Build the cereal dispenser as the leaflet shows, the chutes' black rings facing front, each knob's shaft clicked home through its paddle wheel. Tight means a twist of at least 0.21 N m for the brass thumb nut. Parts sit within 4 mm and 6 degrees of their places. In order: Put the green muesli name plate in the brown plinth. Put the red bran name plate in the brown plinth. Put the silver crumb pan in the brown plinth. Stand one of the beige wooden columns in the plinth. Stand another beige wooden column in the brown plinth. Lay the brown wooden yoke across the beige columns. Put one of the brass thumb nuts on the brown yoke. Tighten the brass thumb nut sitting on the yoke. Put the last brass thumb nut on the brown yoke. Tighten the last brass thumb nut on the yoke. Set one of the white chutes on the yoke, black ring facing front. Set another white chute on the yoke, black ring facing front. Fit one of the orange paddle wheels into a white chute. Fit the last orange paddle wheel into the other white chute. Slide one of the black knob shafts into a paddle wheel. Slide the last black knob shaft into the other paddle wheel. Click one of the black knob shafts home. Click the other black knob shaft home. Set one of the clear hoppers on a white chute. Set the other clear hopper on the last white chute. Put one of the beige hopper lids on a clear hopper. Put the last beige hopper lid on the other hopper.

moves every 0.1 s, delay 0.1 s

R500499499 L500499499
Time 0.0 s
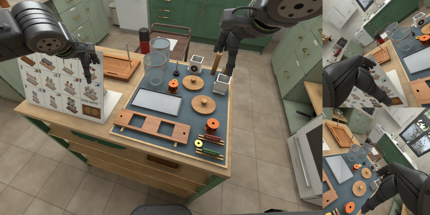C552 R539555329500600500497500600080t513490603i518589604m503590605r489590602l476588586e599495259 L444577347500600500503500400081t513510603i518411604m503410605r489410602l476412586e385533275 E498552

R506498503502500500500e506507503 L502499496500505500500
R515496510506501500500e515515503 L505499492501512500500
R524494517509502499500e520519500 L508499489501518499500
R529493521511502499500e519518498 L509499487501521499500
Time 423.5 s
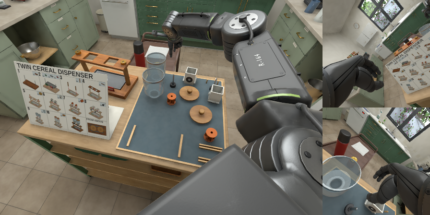C552 R515606421500600500525500597040t512513604i520566605m505566605r492534555l482533550e552545337 L361545295491593536500536407016t513475605i520447605m505446606r492466555l482467550e379538189 E468552

hold
hold
hold
hold
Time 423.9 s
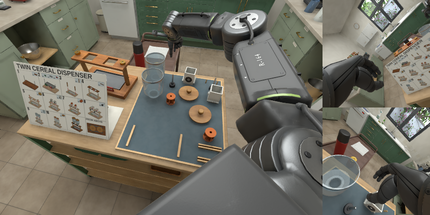C552 R515606421500600500525500597040t512513604i520566605m505566605r492534555l482533550e551545337 L360545295490593536500536407016t513475605i520447605m505446606r492466555l482467550e378538189 E467552

hold
hold
hold
hold
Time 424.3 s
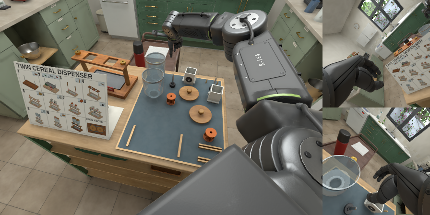C552 R515606421500600500525500597040t512513604i520566605m505566605r492534555l482533550e551545337 L360545295490593536500536407016t513475605i520447605m505446606r492466555l482467550e378538189 E467552

R518509498501501505500t500495500i500505500m500506500
R534518498503502509500t500489500i500511500m500511500
R549526498504503513500t500484500i500515500m500515500
R555528498505504515500t500485500i500512500m500514500
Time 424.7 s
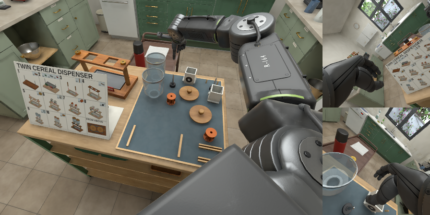C552 R523611421493600502526500596061t512503604i520577606m505577605r492534555l482533550e560547335 L361545295490593536500536407016t513475605i520447605m505446606r492466555l482467550e378538189 E467552

R557529497505504515500i500509500
R556530497505504515500
R555530497504504515500
R553528497504504514500e528513486
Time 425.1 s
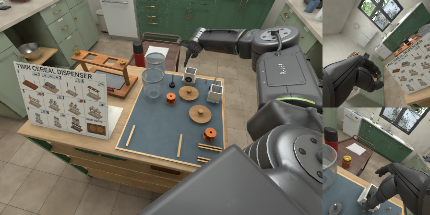C552 R539620421476597508531500595080t512493604i520586605m505585605r492534555l482533550e574552331 L360544295490593536500536407016t513475605i520447605m505446606r492466555l482467550e378538189 E467552

R539520497503503510500
R523510498
hold
R503500499501501501500
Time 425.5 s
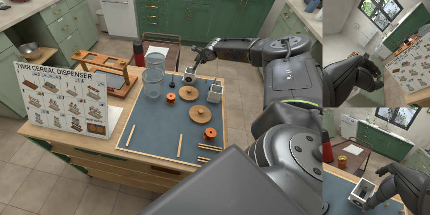C552 R548625421468594511533500594080t512493604i520586605m505585605r492534555l482533550e578554328 L360544295490593536500536407016t513475605i520447605m505446606r492466555l482467550e377538189 E467552

hold
hold
hold
R496511499
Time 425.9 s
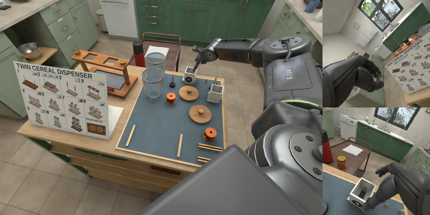C552 R549625421468594512534500594080t512493604i520586605m505585605r492534555l482533550e579554328 L360544295490593536500536407016t513475605i520447605m505446606r492466555l482467550e378538189 E467552

R491522500
R488529501
R488530502
R491525502
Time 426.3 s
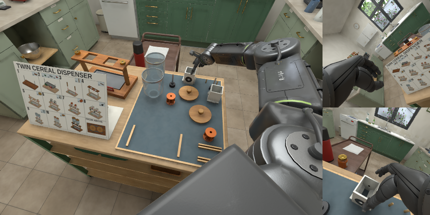C552 R546633422468594512534500594080t512493604i520586605m505585605r492534555l482533550e574558330 L360544295490593536500536407016t513475605i520447605m505446606r492466555l482467550e378538190 E467552

R494519501
R496511500
R498505499
hold
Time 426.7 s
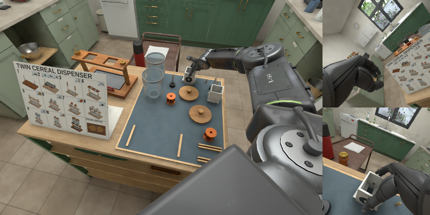C552 R544638422468594512534500594080t512493604i520586605m505585605r492534555l482533550e570561331 L360544295490593536500536407016t513475605i520447605m505446606r492466555l482467550e378538189 E467552

hold
hold
Rt500505500i500497500m500494500
R500499498
Rt500505500i500497500m500494501
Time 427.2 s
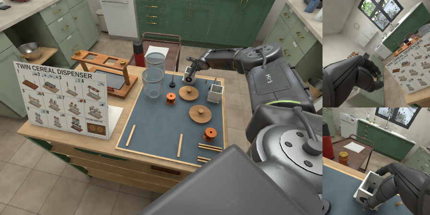C552 R544638422468594512534500594072t512497605i520583606m505581605r492534555l482533550e570562331 L360544295490593536500536407016t513475605i520447605m505446606r492466555l482467550e378538189 E467552

Rt500504500i500496500m500494501
Rt500505500
Rt500505500i500497500m500495500
Rt500505500i500497500m500495500
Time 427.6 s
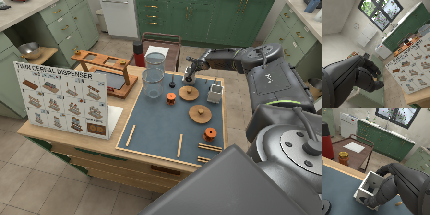C552 R544638422468594512534500594062t512503605i520579606m505575606r492534555l482533550e570562331 L360544295490593536500536407016t513475605i520447605m505446606r492466555l482467550e378538189 E467552

Rt500505500i500497500m500495500
Rt501500500i500497500m501500500
Rt500499500i500497499
Ri500497499
Ri500496500
Rt500501500i500499500
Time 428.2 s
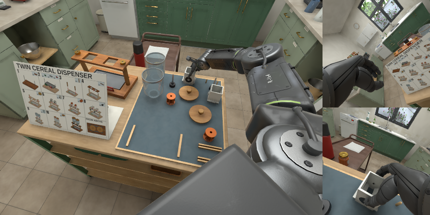C552 R544638422468594512534500594058t513503604i520573605m506574606r492534555l482533550e570562331 L360544295490593536500536407016t513475605i520447605m505446606r492466555l482467550e378538189 E467552

Rt500513500i500494500m499494499r500500499l501500499
Rt501525498i499488500m499488498r500500497l501500498
Rt502532495i499484499m499485497
Rr500500498l501500498
Rt502532494i499483498m500484497r500500498l500500498
Rr500500498
Rr500500498l500500498
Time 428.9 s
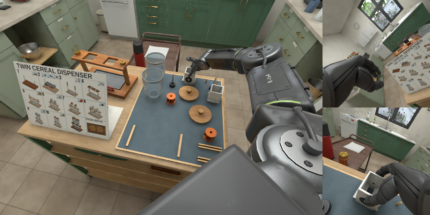C552 R544638422468594512534500594054t512506605i520572605m505572605r492534551l482533546e570562331 L360544295490593536500536407016t513475605i520447605m505446606r492466555l482467550e378538189 E467552

hold
Rr500500498l500501498
hold
R500492499
R499480499r500501499l500501499
R495466499500501500500
R488454498500502500500
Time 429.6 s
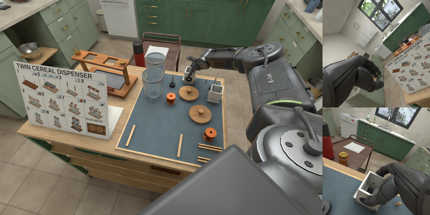C552 R544635422468594512534500594054t512506605i520572605m505572605r492534548l482535544e572559331 L360544295490593536500536407016t513475605i520447605m505446606r492466555l482467550e378538189 E467552

R481445497500503500500e508472498
R476441497500504500500t503531494r500501499l500500499
R474439497500504500500
R474439498500504500500
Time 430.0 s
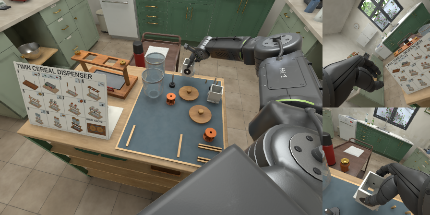C552 R538619422468594513537500593054t512505605i520572605m505572605r492535548l482535543e574551330 L360545295490593536500536407016t513475605i520447605m505446606r492466555l482467550e378538189 E467552

R474439498500504500500
R473439498500504500500
R473439498500505500500e486476504
R473439498500505500500e483475504
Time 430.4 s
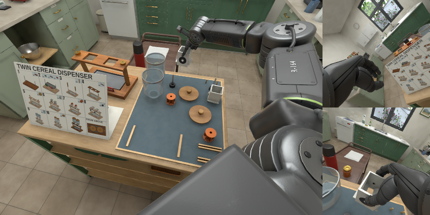C552 R529600422469594514541500591054t512505604i520572605m505572605r492535547l481535543e573545331 L360545295490593536500536407016t513475605i520447605m505446606r492466555l482467550e378538189 E467552

R478449498
R486467498500502500500
R494483498
hold
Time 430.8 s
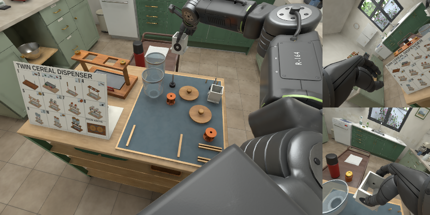C552 R523585422470594515545500589054t512505604i520572605m505572605r492535547l481535543e570539331 L360544295490593536500536407016t513475605i520447605m505446606r492466555l482467550e378538189 E467552

hold
hold
R500499498
B502501505
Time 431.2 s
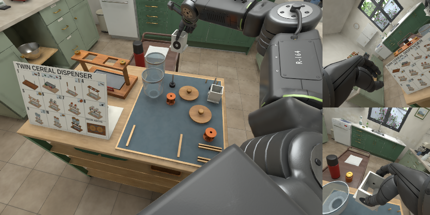C552 R523584422470594515545500589054t512505604i520572605m505572605r492535547l481535543e569539331 L360544295490593536500536407016t513475605i520447605m505446606r492466555l482467550e378538189 E467552

B506505518
B511509536
B516513551
B518516558
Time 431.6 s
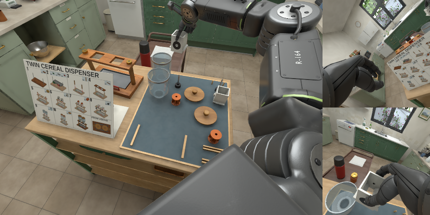C552 R522585422469594515545500589054t512505604i520572605m505572605r492535547l481535543e563539333 L360544296490593536500536407016t513475605i520447605m505446606r492466555l482467550e375538187 E467552

B518516558
B516514552
B512510539
B506505521
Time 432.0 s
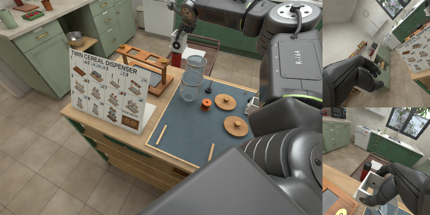C552 R523584422470594515545500589054t513505604i520572605m505572605r492535547l481535543e570538332 L361545295491593536500536407016t513475605i520447605m505446606r492466555l482467550e379538187 E468552

hold
hold
hold
hold
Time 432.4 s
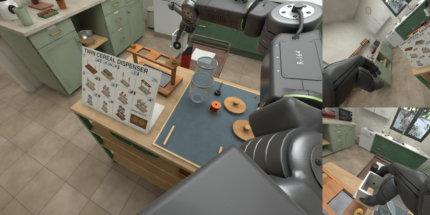C552 R523584422469594515545500589054t513505604i520572605m505572605r492535547l481535543e569539331 L361544295490593536500537407016t513475605i520447605m505446606r492466555l482467550e377538189 E467552

hold
hold
hold
hold
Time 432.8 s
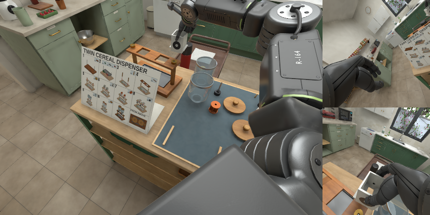C552 R523584422470594515545500589054t513505604i520572605m505572605r492535547l481535543e570539331 L360545295490593536500536407016t513475605i520447605m505446606r492466555l482467550e378538189 E467552

hold
hold
hold
hold
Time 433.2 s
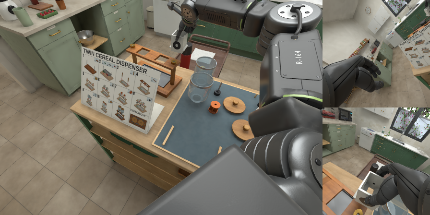C552 R523584422469594515545500589054t513505604i520572605m505572605r492535547l481535543e569539331 L360544295490593536500536407016t513475605i520447605m505446606r492466555l482467550e378538189 E467552

hold
R480507500501504500500
R459516501501508500500
R443526500501511500500
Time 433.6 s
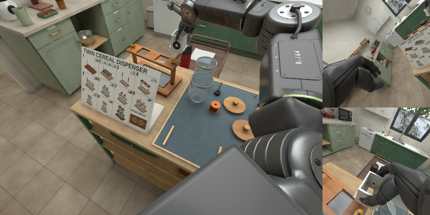C552 R520586422470594516547500588054t513505604i520572605m505572605r492535547l481535543e565539333 L360544295490593536500536407016t513475605i520447605m505446606r492466555l482467550e378538189 E467552

R440530498500511501500
R455524496500508501500
hold
hold
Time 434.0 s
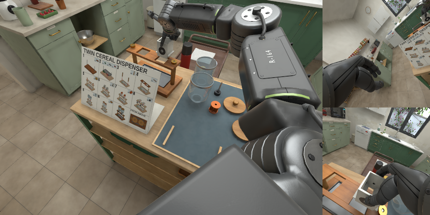C552 R503594422471594519556500583054t513505604i520572605m505572605r492535547l481535543e552542336 L361545295490593536500536407016t513475605i520447605m505446606r492466555l482467550e379538189 E467552

hold
hold
hold
hold
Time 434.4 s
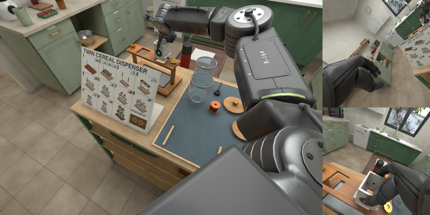C552 R502595422471594520557500582054t513505604i520572605m505572605r492535547l481535543e551542337 L360544295490593536500536407016t513475605i520447605m505446606r492466555l482467550e378538189 E467552

hold
R500499499
hold
hold
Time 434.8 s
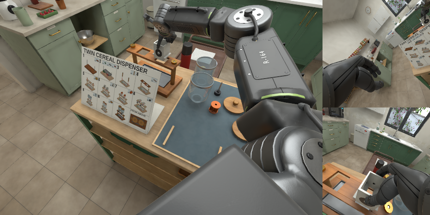C552 R502595422471594520557500582054t513505604i520572605m505572605r492535547l481535543e551542337 L360544295490593536500536407016t513475605i520447605m505446606r492466555l482467550e378538189 E467552

hold
hold
hold
R499500499501500497500
R498502498502500494500
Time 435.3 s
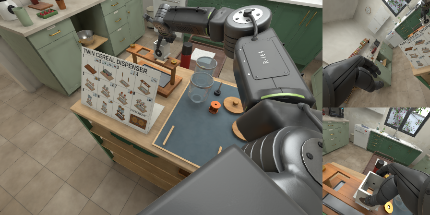C552 R502595422471594520557500583054t513505604i520572605m505572605r492535547l481535543e551542337 L360544295490593536500536407016t513475605i520447605m505446606r492466555l482467550e378538189 E467552

R497504498502500491500
R497505498502500492500e484499501
R499506498
R498505498
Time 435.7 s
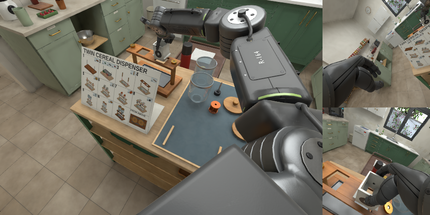C552 R501597422479595521556494583054t513505604i520572605m505572605r492535547l481535543e547542337 L360544295490593536500536407016t513475605i520447605m505446606r492466555l482467550e378538189 E467552

R498504498
R499503498500501501500
R502504498499501503500
R504505499499500505500
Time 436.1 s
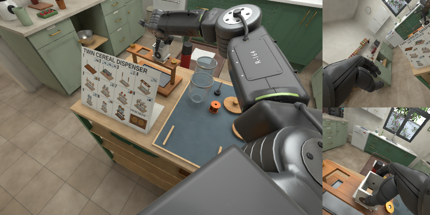C552 R500598422480595522557493582054t513505604i520572605m505572605r492535547l481535543e546542337 L360544295490593536500536407016t513475605i520447605m505446606r492466555l482467550e378538189 E467552

R505506500499500506500
R506507500499500506500
R501500499500500500500
hold
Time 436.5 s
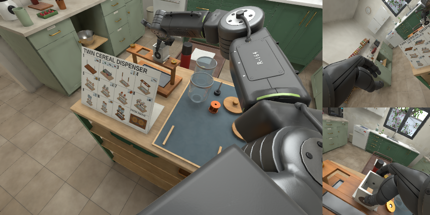C552 R501599422474594521557497582054t515506604i520572605m506572605r492535547l481535543e549543337 L360544295490593536500536407016t513475605i520447605m505446606r492466555l482467550e378538190 E467552

hold
hold
Rt499531495i498482498m500485498r499501499
hold
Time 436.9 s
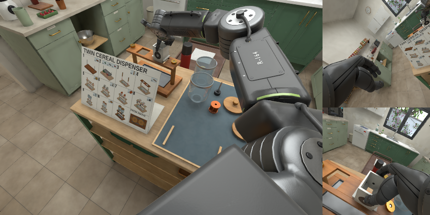C552 R501598422476595521557496582054t514506605i519572605m506572606r491536547l481535543e548543337 L360544295490593536500536407016t513475605i520447605m505446606r492466555l482467550e378538190 E467552

hold
R501499500
R501498500
R501496499
R501493499
R501493499
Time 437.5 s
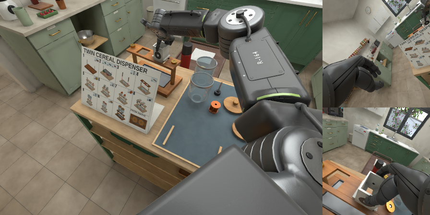C552 R501598422476595521557496582054t512505605i519572605m506572606r491536547l481535543e548542337 L360544295490593536500536407016t513475605i520447605m505446606r492466555l482467550e378538189 E467552

hold
hold
hold
hold
hold
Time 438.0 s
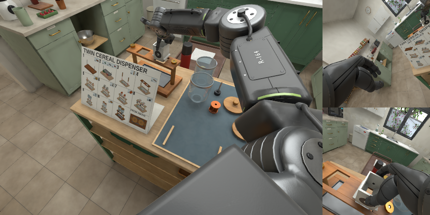C552 R501597422476595521557496582054t511505604i519572605m506572606r491536547l481535543e548542337 L360544295490593536500536407016t513475605i520447605m505446606r492466555l482467550e378538189 E467552

hold
Rt503532494m500485497
R502499498
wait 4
R500498499500501498500
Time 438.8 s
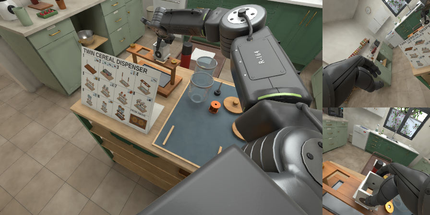C552 R501597422476595521557496582054t511505604i519572605m506572606r491536547l481535543e548542337 L360544295490593536500536407016t513475605i520447605m505446606r492466555l482467550e378538189 E467552

R499498499499501494500
R499500499499502493500
R499502498499501494500t504532494i499483498
R499503498
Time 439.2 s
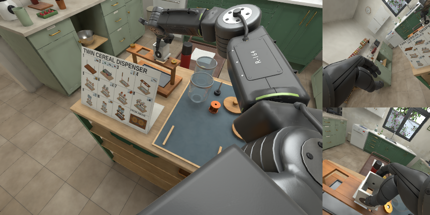C552 R501597422482596521558493581054t512505604i519572605m506572606r491536547l481535543e545542337 L360544295490593536500536407016t513475605i520447605m505446606r492466555l482467550e378538189 E467552

R498503498
R499503498500500501500
R501504499500500503500
R504505499499500505500
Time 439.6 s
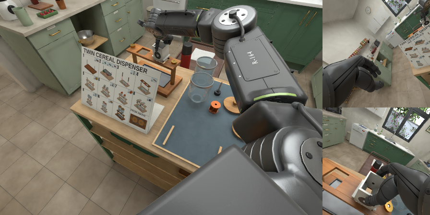C552 R500598422482596520558493581054t513505604i520572605m506572606r491536547l481535543e544543337 L360544295490593536500536407016t513475605i520447605m505446606r492466555l482467550e378538189 E467552

R505506500499500506500
R506507500499500506500
R501499499500500500500
hold
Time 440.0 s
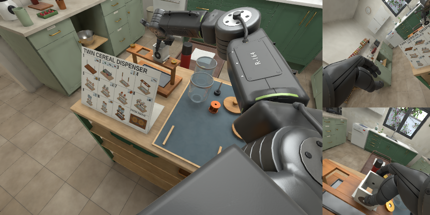C552 R501599422477595520558497581054t515505605i520572605m506572606r491536547l481535543e547544338 L360544295490593536500536407016t513475605i520447605m505446606r492466555l482467550e378538190 E467552

hold
hold
hold
R501500499
Rt500532494
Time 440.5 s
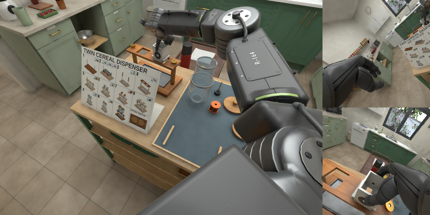C552 R501598422479596520558496581054t514505604i520572605m506572606r491536547l481535543e546543337 L360544295490593536500536407016t513475605i520447605m505446606r492466555l482467550e378538189 E467552

R501499499
R501498499
R501496499
R501493499
R501493499
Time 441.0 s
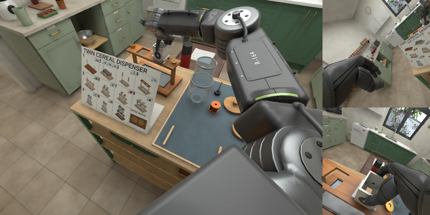C552 R501598422479596520558496581054t512505604i520572605m506572606r491536547l481535543e546543337 L360544295490593536500536407016t513475605i520447605m505446606r492466555l482467550e378538189 E467552

hold
hold
hold
hold
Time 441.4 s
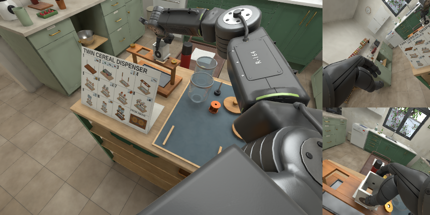C552 R500597422479596520558496581054t512506604i520572605m506572606r491536547l481535543e546542337 L360544295490593536500536407016t513475605i520447605m505446606r492466555l482467550e378538189 E467552

hold
R501498499500500498500
R501498498500499495500
R501500498501499495500
R500502498
R499503498
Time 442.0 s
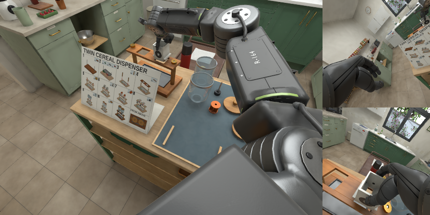C552 R501597422483597520557493582054t512506604i520572605m506572606r491536547l481535543e545542337 L360544295490593536500536407016t513475605i520447605m505446606r492466555l482467550e378538189 E467552

R498503498
R499503498500500501500
R501504499499500503500t503532495
R504505499499500505500
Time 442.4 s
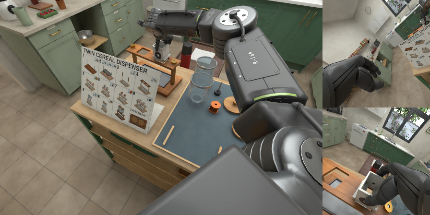C552 R500598422483597520557493582054t512505604i520572605m506572606r491536547l481535543e544543337 L360544295490593536500536407016t513475605i520447605m505446606r492466555l482467550e378538189 E467552

R506505499499500506500
R507505499499501506500
R506505499499500505500
R505506500499500504500
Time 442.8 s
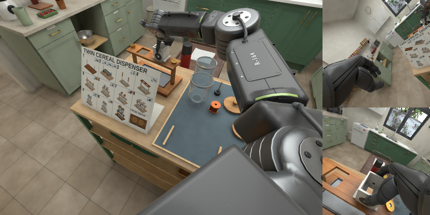C552 R501600422478596519558497582054t512505605i520572605m506572606r491536547l481535543e547544337 L360544295490593536500536407016t513475605i520447605m505446606r492466555l482467550e378538189 E467552

R504506499
R502505499
hold
hold
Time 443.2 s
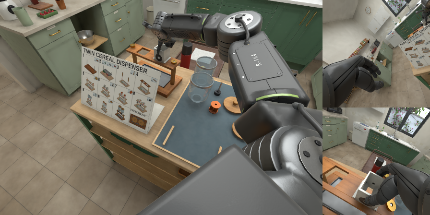C552 R502602422475595518557499582054t512505605i520572605m506572606r491536547l481535543e548545337 L360544295490593536500536407016t513475605i520447605m505446606r492466555l482467550e378538189 E467552

hold
R501501499t501518499i499491500m500492499
Rt500502500i500499500m500499500
Rt500499500i500501500m500501500
Rt500499500i500501500m500501500
Rt500499500i500502500m500502500
Rt500498500i500503500m500503500
